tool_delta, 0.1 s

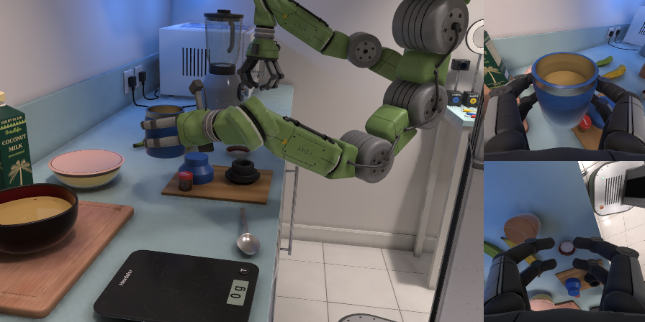R 62 267 1354, -5 100 -8, 84 0 -54, 24, tips 18 -20 131, 18 20 130, -18 20 130, -18 -20 130. L -150 276 933, -70 26 66, 69 1 73, 76, tips 19 46 146, 18 -46 146, -18 -47 147, -18 48 147. Base. Camera 437, 1 34 94, 100 -4 0

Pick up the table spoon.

R501500500500500500499t500500500i500500500m500500500r500500500 L501501499500500500485t500474496i500543489m500542490r500455490 B500513530
